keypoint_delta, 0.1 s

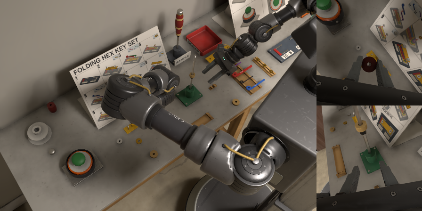R 225 1240 891, -69 66 -29, -39 0 92, 46. L -88 1189 659, -49 86 11, 23 0 97, 31. Camera 1359, 0 86 51, 100 0 0

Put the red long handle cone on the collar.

R499500499501500501501500501 L527470509510499498514500562
